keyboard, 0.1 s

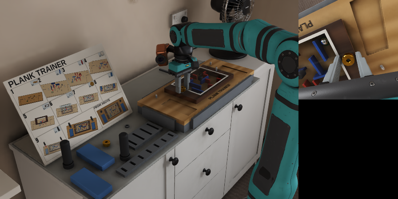R 113 689 1268, 0 100 0, -76 0 -65, 35. Camera 792, -1 50 86, 100 3 0

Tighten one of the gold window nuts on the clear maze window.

> d1 q11
